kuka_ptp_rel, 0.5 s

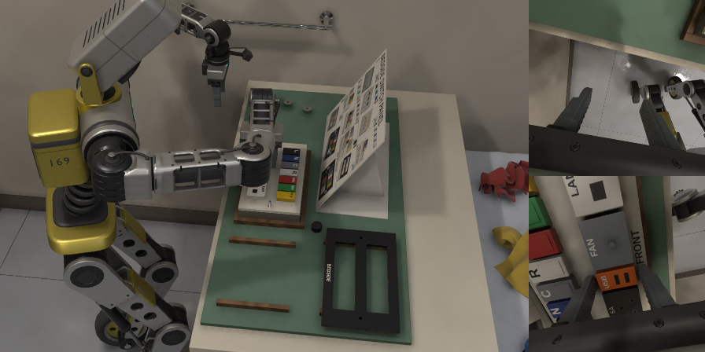R joints 86 5 -96 80 87 -84 6, 437 45 73, 0 0 -100, -94 34 0, 57. L joints 109 71 -112 120 -86 84 28, 370 300 130, 0 0 -100, -34 -94 0, 65. Torso joints 404. Base. Camera 99 -1337 1311, 18 72 -67, 97 -24 1

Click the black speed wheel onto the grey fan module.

R: PTP_REL {A1 2.85, A2 8.04, A3 2.99, A4 3.70, A5 2.04, A6 -3.51, A7 8.41}
R: GRIP(39.5)
L: PTP_REL {A1 0.02, A2 -0.04, A3 0.01, A4 0.01, A5 0.02, A6 0.02, A7 0.05}
